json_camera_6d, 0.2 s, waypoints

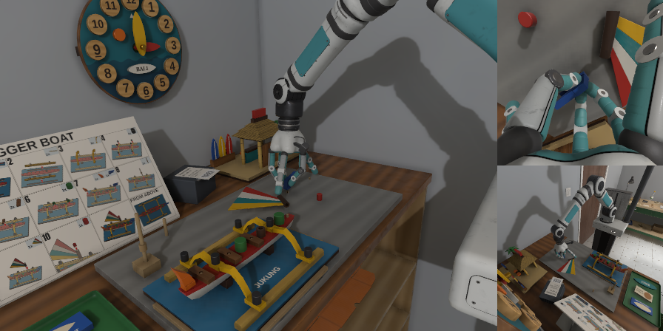R 112 44 953, 1 96 28, -80 -16 58, 9, tips 0 -11 146, 105 -34 136, 7 12 146, -7 11 146, -105 -34 136. Base. Camera 432, -6 -94 -35
{"arm": {"position": [0.112, 0.044, 0.953], "rotation": [-0.600, 0.229, -0.766, -0.800, -0.158, 0.579], "gripper": 0.009, "thumb": [0.000, -0.011, 0.146], "index": [0.105, -0.034, 0.136], "middle": [0.007, 0.012, 0.146], "ring": [-0.007, 0.011, 0.146], "little": [-0.105, -0.034, 0.136]}, "base": [0.000, 0.000, 0.000]}

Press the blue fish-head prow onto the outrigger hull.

{"arm": {"position": [0.109, 0.011, 0.939], "rotation": [-0.604, 0.229, -0.763, -0.797, -0.159, 0.583], "gripper": 0.000, "thumb": [0.000, 0.006, 0.136], "index": [0.099, -0.032, 0.140], "middle": [0.000, -0.001, 0.138], "ring": [0.001, -0.002, 0.137], "little": [-0.100, -0.032, 0.141]}, "base": [0.000, 0.000, 0.000]}
